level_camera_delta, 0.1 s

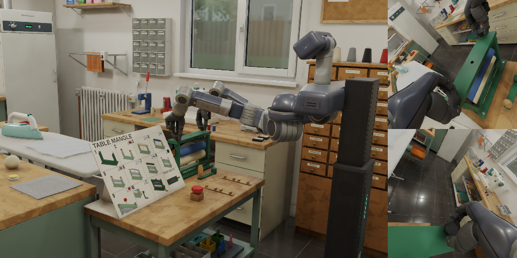R 56 435 1971, 0 100 0, -42 0 91, 24, tips 11 27 124, 24 66 125, 6 66 125, -10 42 57, -22 41 52. L -64 433 1746, 1 100 -1, 39 -1 -92, 24, tips 16 -27 124, 24 -65 126, 6 -66 124, -10 -42 56, -22 -41 51. Base. Camera 644, 1 22 98, 100 -3 0

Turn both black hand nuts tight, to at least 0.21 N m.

R499499500500511500484t509527491i498489497m499486495r500501499l500501500 L498500500501551500485t500472490i497515495m500511495r500498499l500500500 B500500500
